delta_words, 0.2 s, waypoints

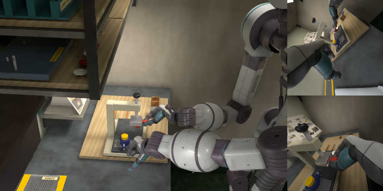R 39 994 1396, -77 63 6, 6 -3 100, 6, tips 24 39 153, 25 74 155, 9 56 79. L -37 986 1093, -51 86 4, 11 10 -99, 43, tips 21 -15 153, 21 -102 155, 8 -55 93. Base. Camera 1137, 1 52 86, 100 -2 0

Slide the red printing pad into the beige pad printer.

R left 8 away 1 tipaway 0 close 6t506533487i504468485m500499501 L right 1 tipaway 0 open 1t500501500i500500500m500500500 B500500500
